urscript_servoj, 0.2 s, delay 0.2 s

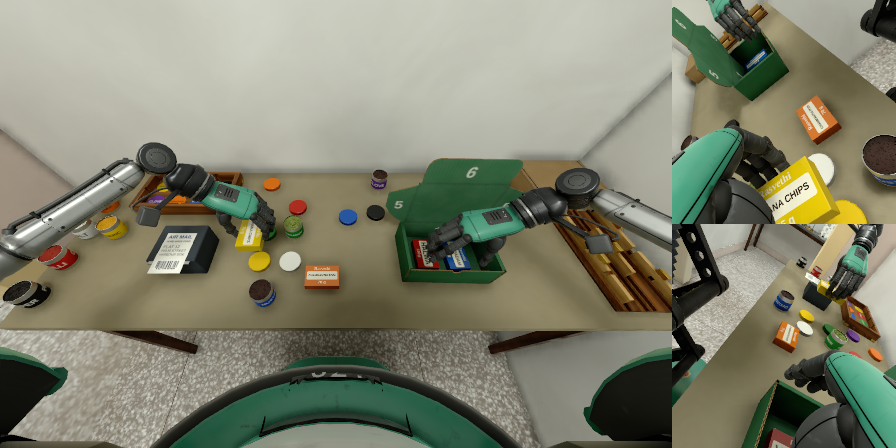R joints 13 75 -23 107 118 -72 -73, 341 -268 907, -14 15 -98, 5 99 14, 96, tips 15 -12 123, 21 106 124, 4 106 125, -12 107 122, -28 105 102. L joints 36 61 -39 109 96 -74 -58, 404 198 915, 0 1 -100, -1 100 1, 51, tips 15 -13 125, 21 -79 126, 4 -79 126, -12 -79 122, -27 -75 109. Torso joints 298. Base. Head 0 49. Camera 108 1 1346, 60 0 -80, 0 -100 0
servoj([0.2265, 1.3176, -0.4078, 1.8744, 2.0627, -1.2618, -1.2745]) # right
rq_move(0) # right
set_thumb([0.015, -0.012, 0.123]) # right
set_index([0.021, 0.106, 0.124]) # right
set_middle([0.004, 0.106, 0.125]) # right
set_ring([-0.012, 0.107, 0.122]) # right
set_little([-0.028, 0.105, 0.102]) # right
servoj([0.6230, 1.0560, -0.6737, 1.8983, 1.6702, -1.2905, -1.0104]) # left
rq_move(119) # left
set_thumb([0.015, -0.013, 0.125]) # left
set_index([0.021, -0.079, 0.126]) # left
set_middle([0.004, -0.079, 0.126]) # left
set_ring([-0.012, -0.079, 0.122]) # left
set_little([-0.027, -0.075, 0.109]) # left
set_torso([0.298])
set_base([0.000, 0.000, 0.0000])
set_head([-0.0005, 0.8539])

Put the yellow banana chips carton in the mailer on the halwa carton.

servoj([0.2241, 1.3198, -0.4067, 1.8749, 2.0650, -1.2602, -1.2766]) # right
set_index([0.021, 0.105, 0.125]) # right
servoj([0.6230, 1.0568, -0.6737, 1.9006, 1.6694, -1.2902, -1.0087]) # left
rq_move(159) # left
set_thumb([0.014, -0.025, 0.123]) # left
set_index([0.021, -0.072, 0.125]) # left
set_middle([0.004, -0.075, 0.125]) # left
set_ring([-0.012, -0.077, 0.122]) # left
set_base([-0.009, -0.096, -0.0014])
set_head([-0.0032, 0.8539])
